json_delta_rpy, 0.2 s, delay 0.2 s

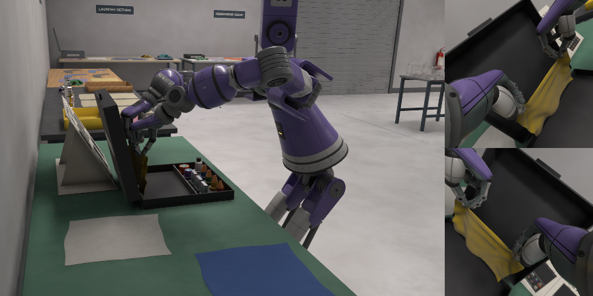R 620 -13 165, 16 5 -99, 94 31 17, 0, tips 18 40 123, 23 49 123, 8 47 126, -10 43 56. L 620 162 163, 15 -7 -99, -88 45 -16, 0, tips 17 -37 123, 23 -52 124, 8 -46 125, -10 -43 56. Base. Camera 843 1492 556, -34 -90 -27, -94 34 3

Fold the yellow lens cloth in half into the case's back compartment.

{"right": {"position": {"x": -10.2, "y": -0.4, "z": -6.3}, "grip": 0.01}, "left": {"position": {"x": -8.9, "y": 0.6, "z": -6.5}, "rotation": {"roll": 0.2, "pitch": 0.5, "yaw": 0.0}}}
